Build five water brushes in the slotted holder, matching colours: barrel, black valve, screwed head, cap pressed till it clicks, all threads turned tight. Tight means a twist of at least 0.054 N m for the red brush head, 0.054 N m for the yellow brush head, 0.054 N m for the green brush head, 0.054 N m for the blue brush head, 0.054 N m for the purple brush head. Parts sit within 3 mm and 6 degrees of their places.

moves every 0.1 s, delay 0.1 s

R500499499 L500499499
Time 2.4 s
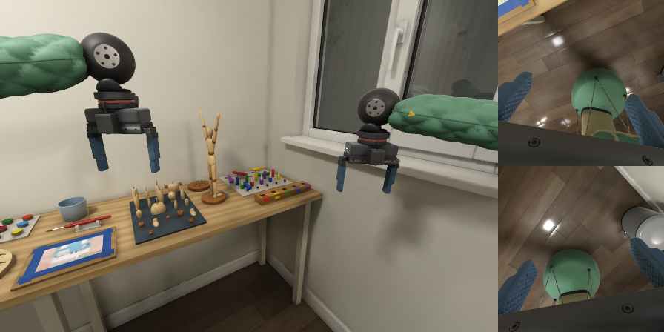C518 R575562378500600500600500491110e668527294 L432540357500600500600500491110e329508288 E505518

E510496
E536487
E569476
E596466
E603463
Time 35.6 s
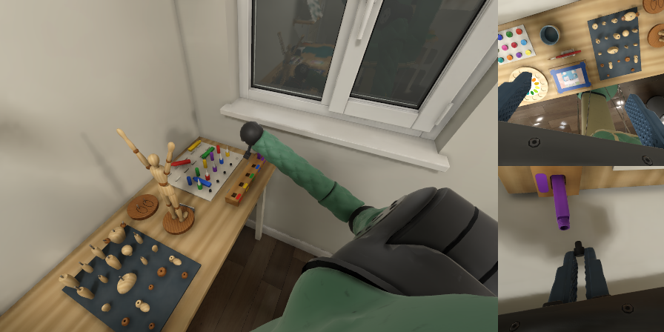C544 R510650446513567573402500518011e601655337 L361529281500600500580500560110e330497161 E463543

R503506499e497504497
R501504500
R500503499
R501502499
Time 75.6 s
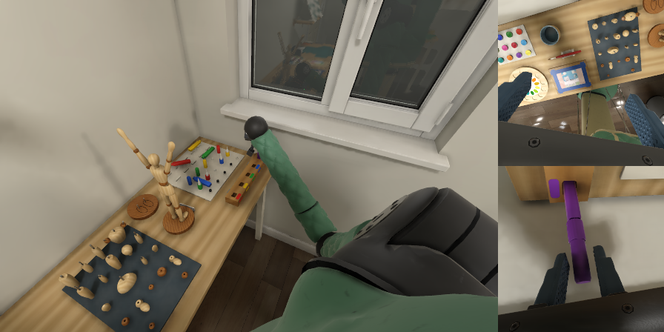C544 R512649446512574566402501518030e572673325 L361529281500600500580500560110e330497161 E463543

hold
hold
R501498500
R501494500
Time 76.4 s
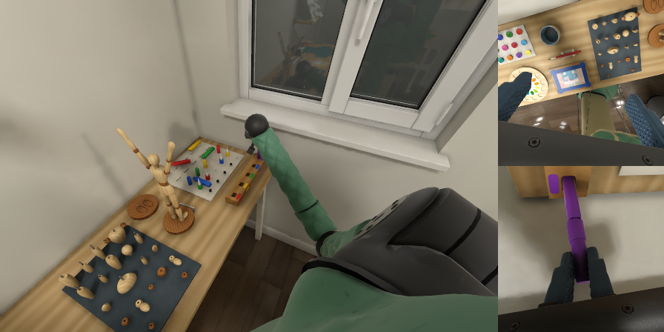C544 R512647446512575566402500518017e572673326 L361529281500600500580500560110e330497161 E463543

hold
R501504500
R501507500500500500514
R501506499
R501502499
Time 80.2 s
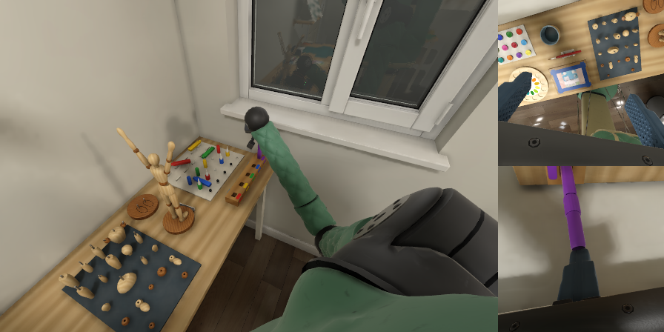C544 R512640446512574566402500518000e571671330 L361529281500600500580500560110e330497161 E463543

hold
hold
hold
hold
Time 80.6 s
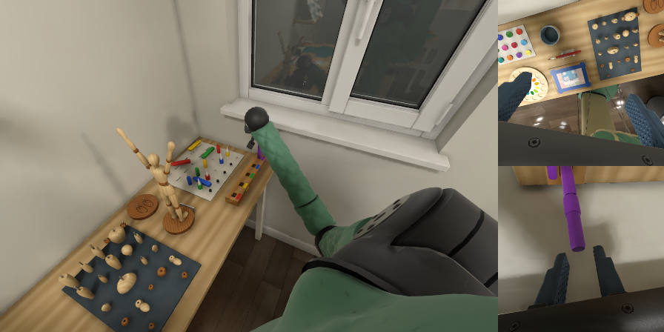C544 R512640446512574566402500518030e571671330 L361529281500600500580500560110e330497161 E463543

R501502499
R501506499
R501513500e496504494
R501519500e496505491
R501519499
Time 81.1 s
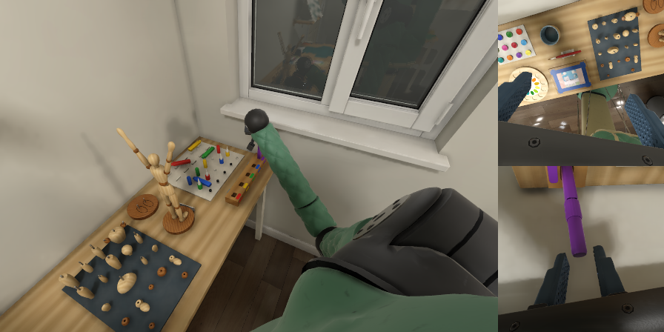C544 R512644446512574566402500518030e571672327 L361529281500600500580500560110e330497161 E463543

R501513499
R501507499
hold
hold
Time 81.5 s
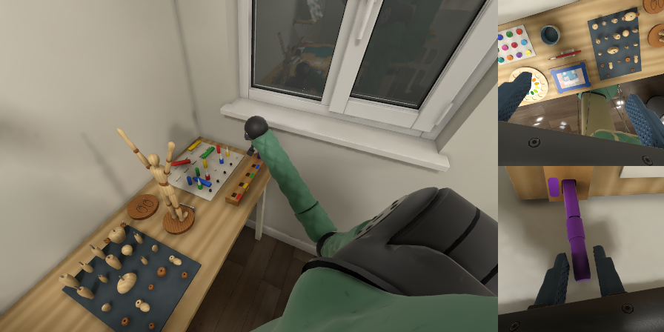C544 R512649446512574566402500518030e572673325 L361529281500600500580500560110e330497161 E463543

R501499500500500500470
hold
hold
hold
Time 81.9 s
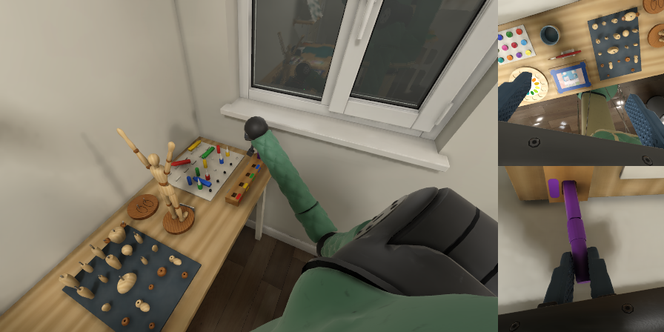C544 R512649446512574566402500518017e572673325 L361529281500600500580500560110e330497161 E463543

hold
R501496500
R501492500
R501491499
hold
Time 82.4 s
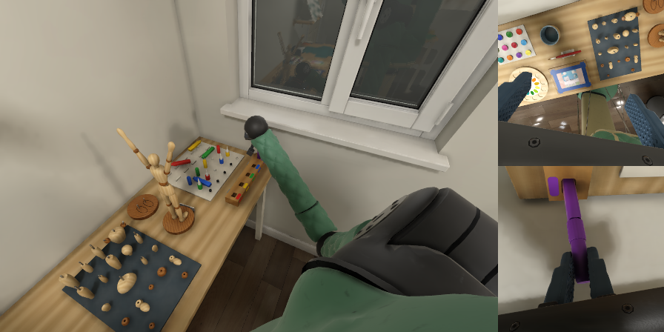C544 R512648446512574566402500518017e572673326 L361529281500600500580500560110e330497161 E463543

hold
hold
R502504500
R502507500500500500514
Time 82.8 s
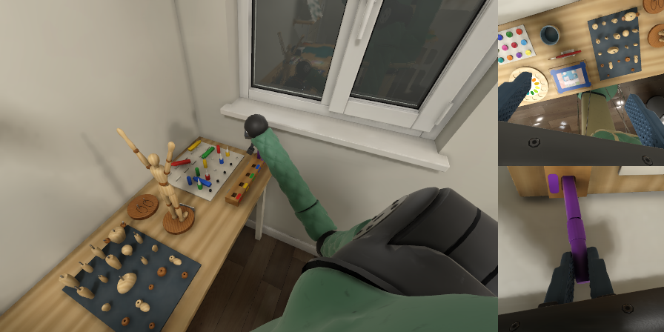C544 R512648446512574566402500518017e572673326 L361529281500600500580500560110e330497161 E463543

R501506500
hold
hold
R501498499
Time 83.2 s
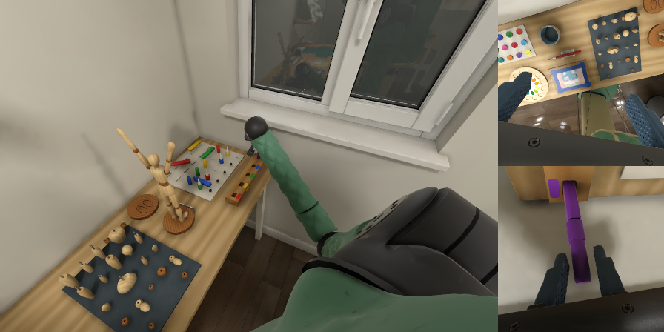C544 R512650446512574566402500518031e573673325 L361529281500600500580500560110e330497161 E463543

R501494499
R501489500e492498506
R501480500
R501475500
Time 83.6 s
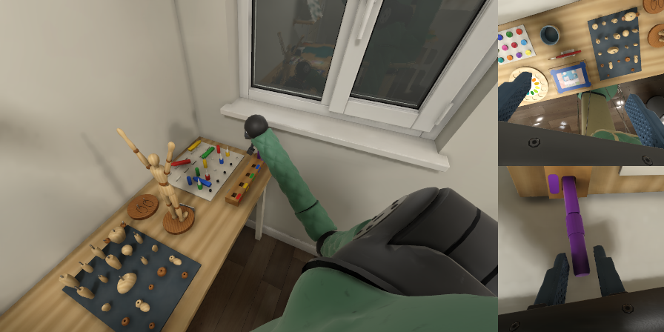C544 R512646446512574566402500518031e571672326 L361529281500600500580500560110e330497161 E463543

R502477500
R501485500
R501492499
hold
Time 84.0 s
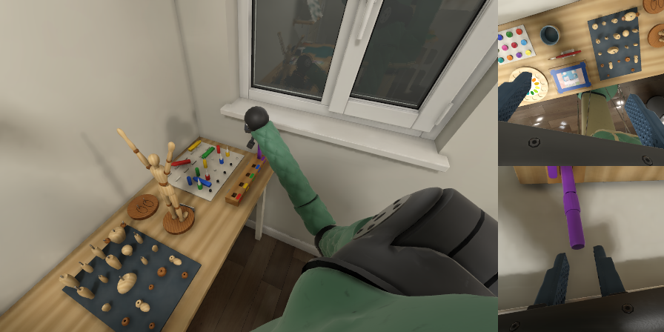C544 R512639446512574566402500518031e571670330 L361529281500600500580500560110e330497161 E463543

hold
R501499500500500500470
hold
hold
hold
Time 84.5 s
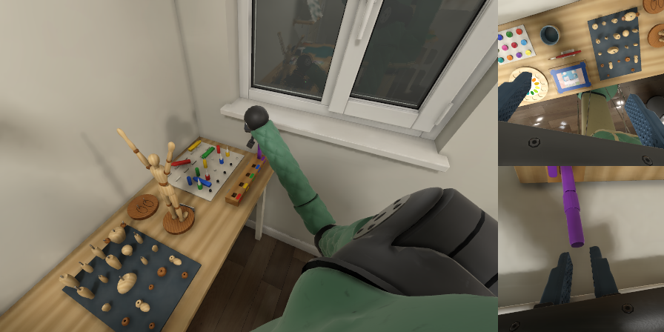C544 R512639446512574566402501518001e571670330 L361529281500600500580500560110e330497161 E463543

hold
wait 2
R501503500
R501508500e495503497
R502512499
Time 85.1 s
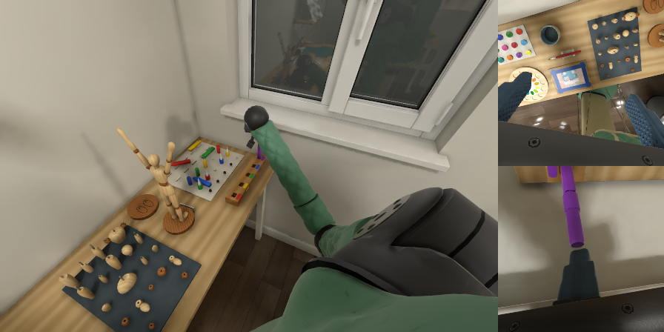C544 R512640446512574566402501518000e571671330 L361529281500600500580500560110e330497161 E463543

R502513499
R501518500
R501523501
R501524502
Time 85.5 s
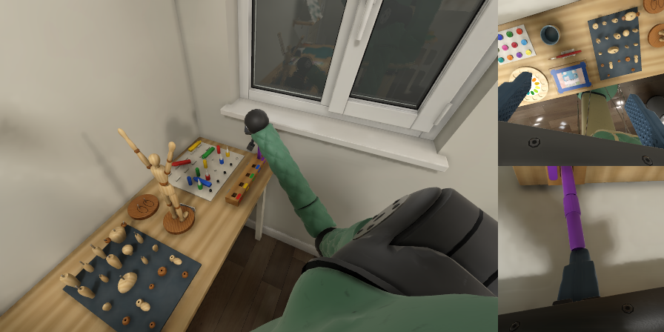C544 R512641447512572568402500518000e572672329 L361529282500600500580500560110e330497163 E463543

R502522503
R502511504
R502500504e491498508
R501498503e490498507
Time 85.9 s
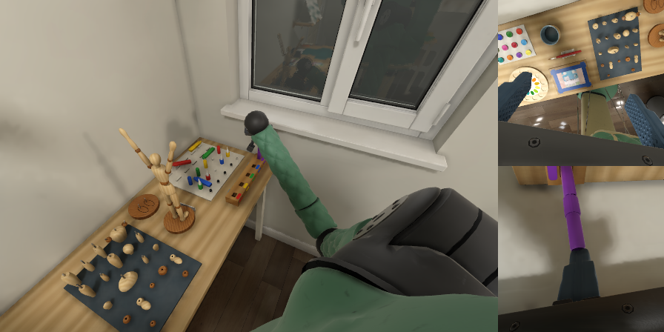C544 R512641448512572568402500518000e571671331 L361530283500600500580500560110e330497165 E463543

R501498500e493499504
Re497499502
hold
R501498498499500501530
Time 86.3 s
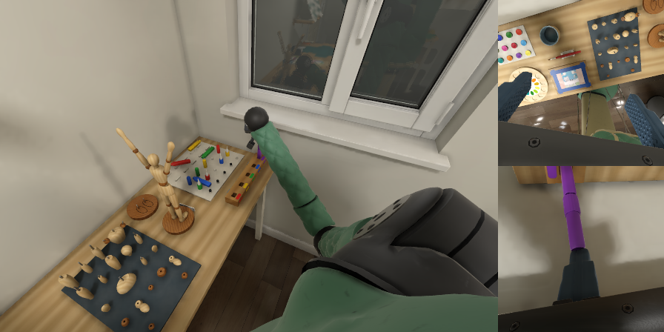C544 R512640446512574566402501518000e570671329 L361529281500600500580500560110e330497161 E463543

R501499499
hold
hold
hold
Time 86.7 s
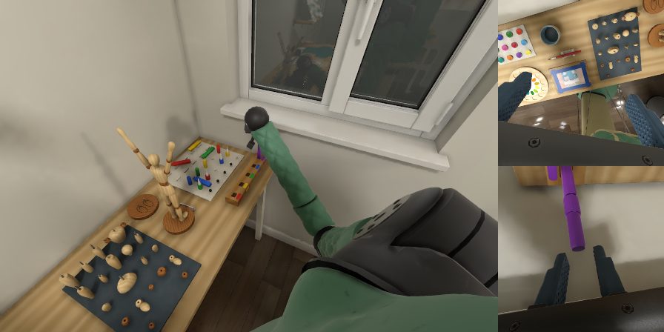C544 R512640446512575566402500518030e570671329 L361529281500600500580500560110e330497161 E463543

R501501499
R501505499
R501512499
R501519499
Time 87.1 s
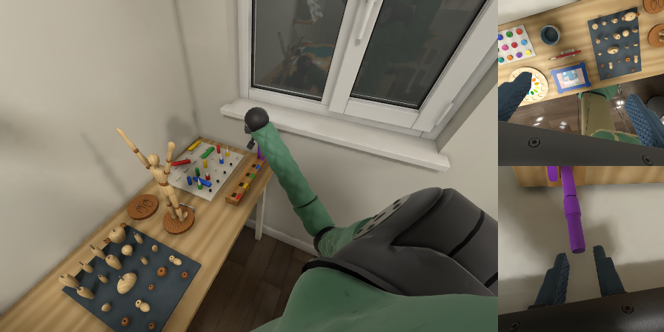C544 R512642446512575566402500518030e571672328 L361529281500600500580500560110e330497161 E463543

R501520500
R501515500
R502507500
hold
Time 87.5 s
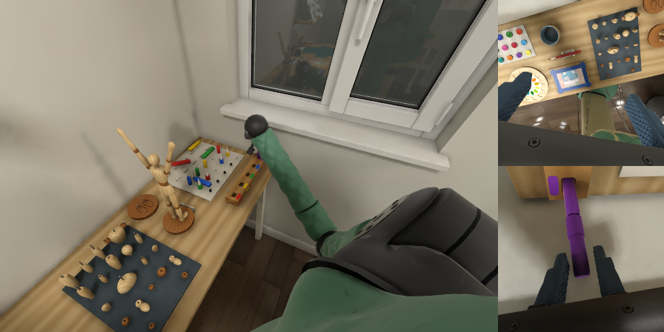C544 R512649446512575566402500518030e572673325 L361529281500600500580500560110e330497161 E463543

hold
R501499499500500500470
hold
hold
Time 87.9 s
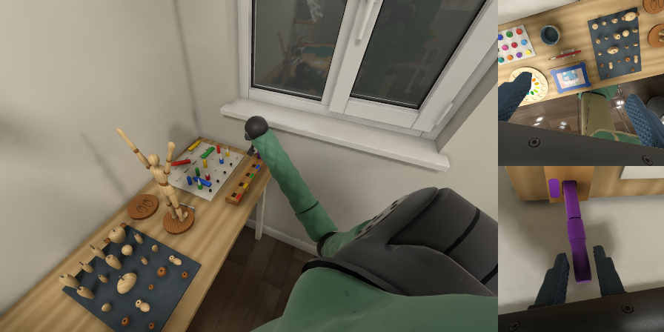C544 R512649446512575566402500518017e572673325 L361529281500600500580500560110e330497161 E463543

hold
hold
R501496500
R501492500
R501492500e493499504
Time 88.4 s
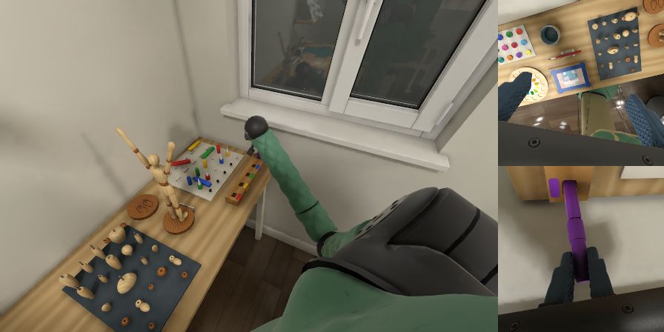C544 R512648446512575566402500518017e572673326 L361529281500600500580500560110e330497161 E463543

R501495499e494500502
hold
hold
R501500500
R501504500
